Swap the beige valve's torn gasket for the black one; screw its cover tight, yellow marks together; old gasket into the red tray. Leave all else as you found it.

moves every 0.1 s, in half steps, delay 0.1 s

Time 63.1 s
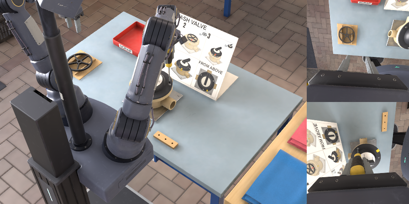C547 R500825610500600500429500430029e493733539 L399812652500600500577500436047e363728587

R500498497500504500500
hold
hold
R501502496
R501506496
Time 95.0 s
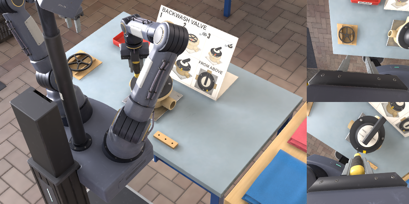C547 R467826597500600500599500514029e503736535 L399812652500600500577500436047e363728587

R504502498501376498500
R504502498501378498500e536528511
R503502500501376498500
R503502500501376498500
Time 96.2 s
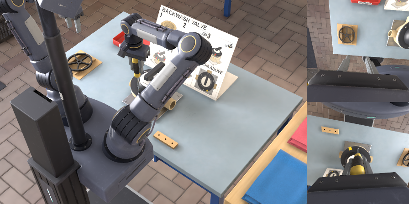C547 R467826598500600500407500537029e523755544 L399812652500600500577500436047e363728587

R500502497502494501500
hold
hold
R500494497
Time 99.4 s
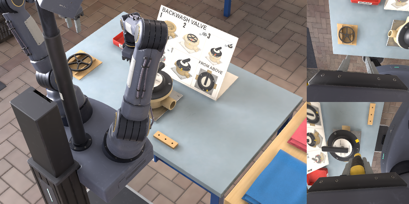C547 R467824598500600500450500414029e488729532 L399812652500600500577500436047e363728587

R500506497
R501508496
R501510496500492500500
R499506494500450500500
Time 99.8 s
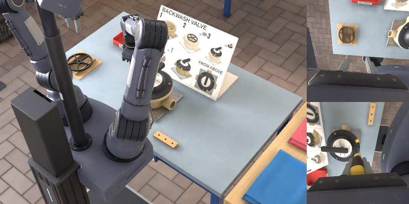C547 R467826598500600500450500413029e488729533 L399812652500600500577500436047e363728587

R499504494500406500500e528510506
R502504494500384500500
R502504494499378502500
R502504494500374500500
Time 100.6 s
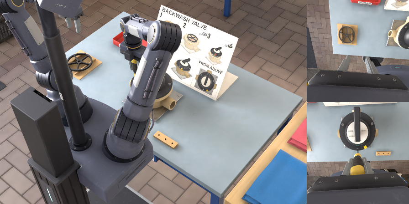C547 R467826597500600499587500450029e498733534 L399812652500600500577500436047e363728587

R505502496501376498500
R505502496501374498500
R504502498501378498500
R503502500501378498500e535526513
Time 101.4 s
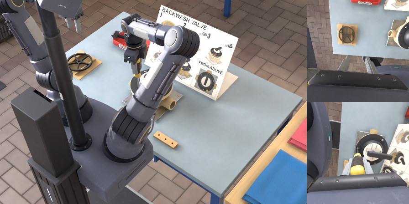C547 R468826597500600500531500595029e512742538 L399812652500600500577500436047e363728587

R502502501501374498500
R500502500502376501500
R500502500502376501500
R498502499502378501500e531542518
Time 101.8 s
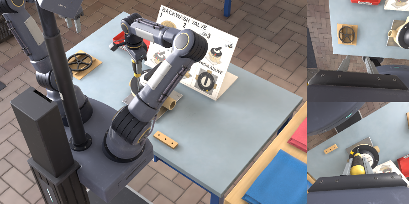C547 R468826598500600500454500589029e519749541 L399812652500600500577500436047e363728587

R498502499502384501500
R498502499500426500500
hold
hold
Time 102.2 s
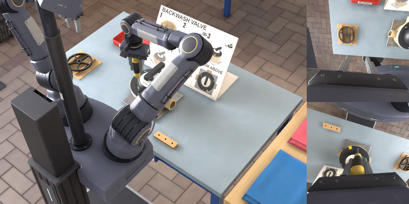C547 R467826598500600500405500532029e523756545 L399812652500600500577500436047e363728587

hold
R500494497
R500488497502506501500
R502488497502548501500
R502494497500594500500e482470484
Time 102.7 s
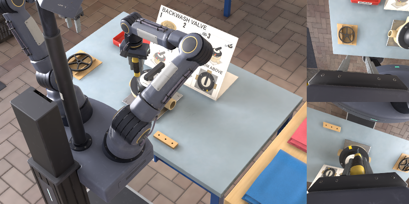C547 R467825598500600500405500532029e523755544 L399812652500600500577500436047e363728587

R501496496500616500500
R501498496500620500500
R501498496500622500500
R501498496500624500500e469468485
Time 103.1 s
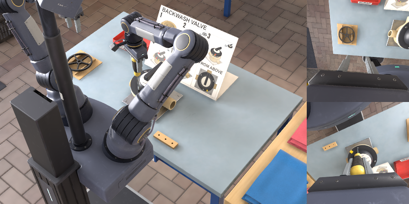C547 R468824598500600501445499584029e518748540 L399812652500600500577500436047e363728587

R501498496500624500500
R501498496498622499500
R499498494498622499500
R499498494500622500500e471476489
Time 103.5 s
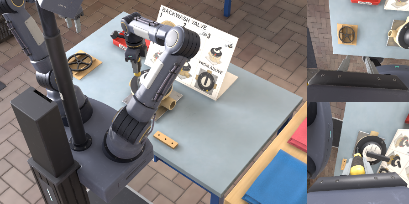C547 R468825598500600500542500591029e511741537 L399812652500600500577500436047e363728587

R498498496501622498500
R498498496500622500500
R498498496500624500500
R498498496500620500500
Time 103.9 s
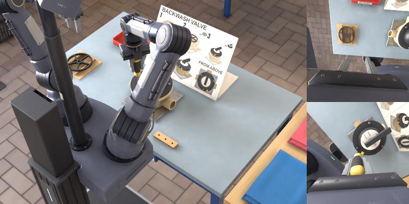C547 R468825597501600499594499535029e504736535 L399812652500600500577500436047e363728587

R497498498501622498500e475486494
R497498498501622498500
R498498499500622500500
R498498499502622501500
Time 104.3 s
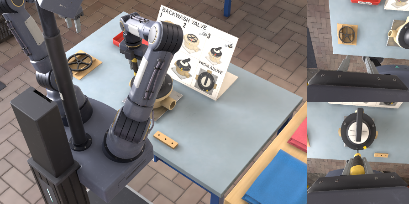C547 R467824597501600499580499440029e498733534 L399812652500600500577500436047e363728587

R497498500502620501500
R498498499500620500500
R500498500500622500500
R500498500500616500500
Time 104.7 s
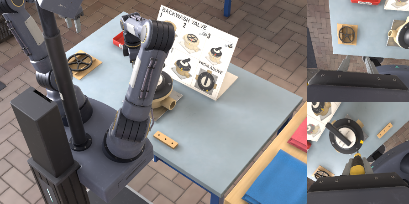C547 R467824597499600499503499400029e492730533 L399812652500600500577500436047e363728587

R500498500500574500500
R500498497501528498500
hold
hold
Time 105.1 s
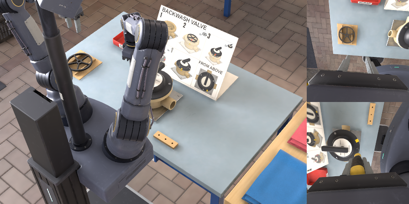C547 R467824598499600499450499413029e488729532 L399812652500600500577500436047e363728587

R501502498
R500504500
R500508497
R500510497500490500500e510506507
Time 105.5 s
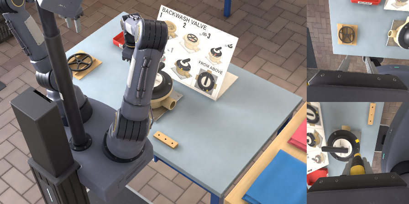C547 R467825598500600500450500414029e488729532 L399812652500600500577500436047e363728587

R501506496500450500500
R501504496500406500500
R502504494500382500500
R502504494500376500500
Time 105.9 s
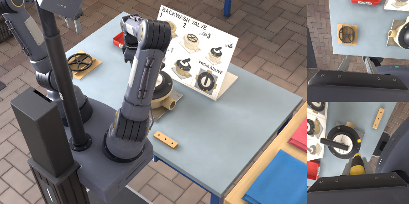C547 R467826598499600500482500402029e491730533 L399812652500600500577500436047e363728587

R502504494500378500500
R504504495500376500500
R504504495500376500500e534516507
R504504495501374498500
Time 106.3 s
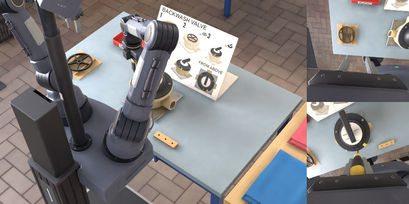C547 R467826597500600500556500417029e497732534 L399812652500600500577500436047e363728587

R505504496501378498500
R505504496501376498500
R504502498501376498500e535522510
R504502498501374498500
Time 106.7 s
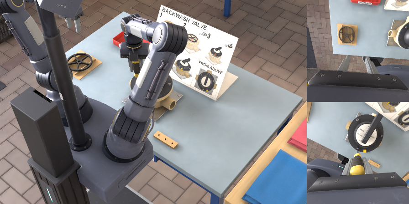C547 R467826597500600500600500491029e503736535 L399812652500600500577500436047e363728587

R504502501501376498500
R504502501501376498500
R503502500501376498500e535530513
R502502501501376498500
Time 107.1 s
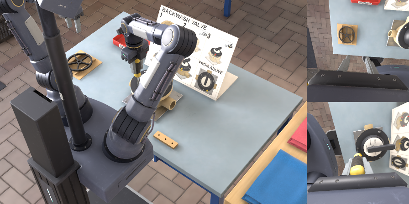C547 R468826597500600499560501580029e510741537 L399812652500600500577500436047e363728587

R502502501503376500500
R502502501503378500500
R500502500503378500500e534538517
R499502502503376500500
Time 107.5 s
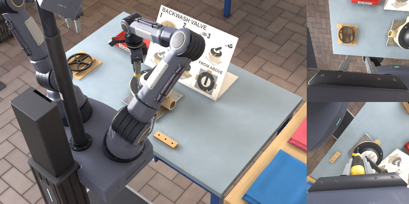C547 R468826598500600500475500597029e517747540 L399812652500600500577500436047e363728587

R499502502502376501500
R498502499502384501500
R498502499503428500500
R500502497503472500500
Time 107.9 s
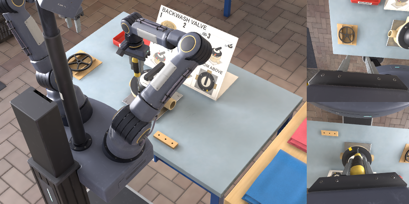C547 R468826598500600500409500542029e523755544 L399812652500600500577500436047e363728587

hold
hold
R500494500500500500500
R500488500500508500500e500500500
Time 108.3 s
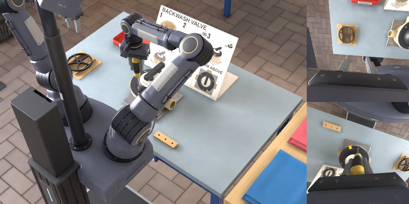C547 R467826598500600500405500531029e524756544 L399812652500600500577500436047e363728587

R500488497501548498500e491484491
R501494496501594498500e480468483
R502496494500618500500
R502498497500622500500
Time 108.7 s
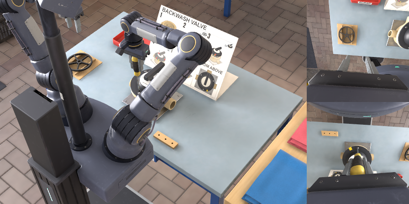C547 R468824598500600501421500561029e522753543 L399812652500600500577500436047e363728587

R502498497500622500500
R501498496500624500500
R499498494500622500500e472470484
R499498494500620500500
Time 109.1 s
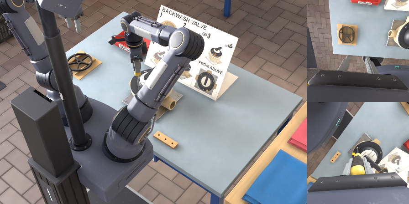C547 R468824598500600500500500600029e514744539 L399812652500600500577500436047e363728587

R499498494500620500500
R499498494501622498500
R498498496500622500500e470478490
R496498495500622500500
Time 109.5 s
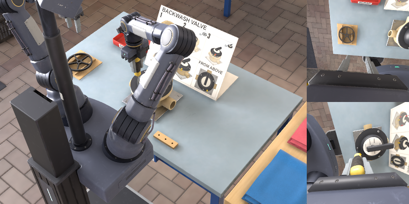C547 R468824597501600500577499564029e508738536 L399812652500600500577500436047e363728587

R498498496500622500500
R498498496500622500500
R497498498500622500500e475486494
R496498499501622498500
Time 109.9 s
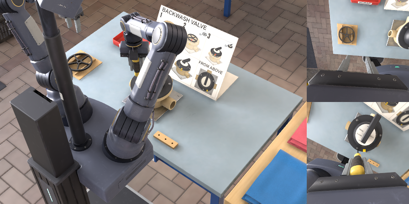C547 R467824597500600499598500480029e501734534 L399812652500600500577500436047e363728587

R498498499500622500500
R498498499500624500500
R500498500501620498500
R499498502501620498500
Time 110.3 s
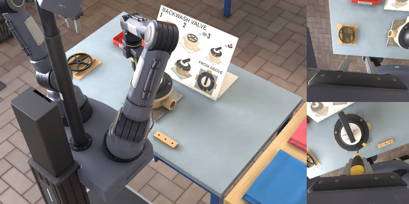C547 R467824597500600499554499416029e495731533 L399812652500600500577500436047e363728587

R499498502502622501500e478492496
R500498500502614501500
R500500497500572500500
hold
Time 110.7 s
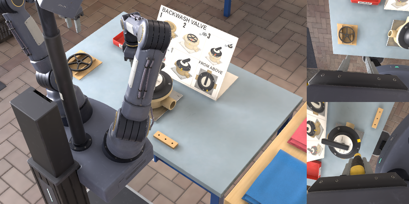C547 R467824598499600500460499408029e490729532 L399812652500600500577500436047e363728587

hold
hold
R502500497
R502504497
R501508496
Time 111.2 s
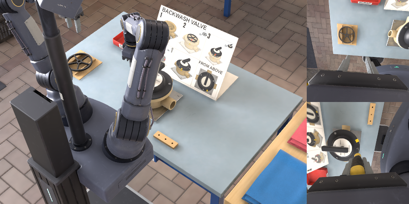C547 R467824598499600500450499413029e489729532 L399812652500600500577500436047e363728587

R500510497500492500500
R501506496500452500500
R499502494500406500500
R500502493500380500500
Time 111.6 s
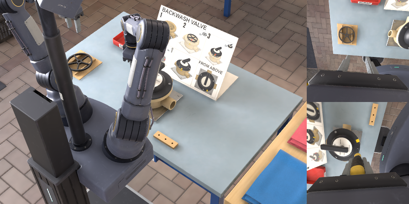C547 R467826598499600500462499407029e490730533 L399812652500600500577500436047e363728587

R502502494500378500500e533514506
R502502494500378500500
R504502495500376500500
R504502495501374498500
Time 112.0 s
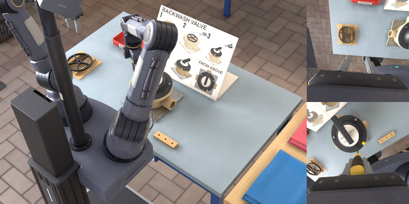C547 R467826597499600500546500411029e496732534 L399812652500600500577500436047e363728587

R504502495501378498500
R505502496501376498500e535518510
R505502496500376497500
R504502498501378498500
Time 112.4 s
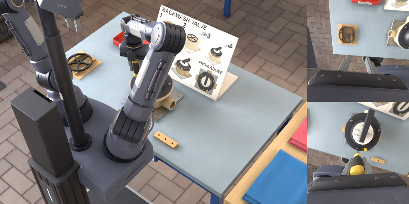C547 R467826597500600500598500482029e502735535 L399812652500600500577500436047e363728587

R506502499501376498500
R506502499501376498500e533528512
R504502501501374498500
R503502500501378498500
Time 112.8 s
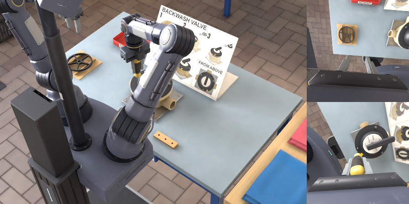C547 R468826597500600500576501566029e509740537 L399812652500600500577500436047e363728587

R502502501501376498500
R502502501501376498500e535534516
R502502501503376500500
R500502500503374500500
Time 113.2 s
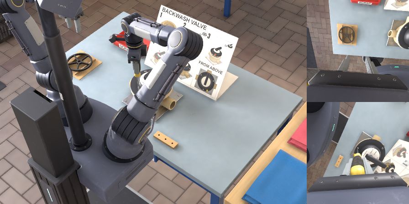C547 R468826598500600500497500600029e516746540 L399812652500600500577500436047e363728587

R500502500503376500500e533540519
R500502500503376500500
R500502500500384500500
R498502499500424500500
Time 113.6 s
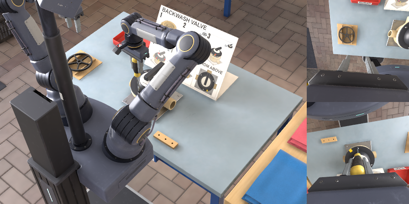C547 R468826598500600500420500561029e522754543 L399812652500600500577500436047e363728587

hold
hold
hold
R501494498
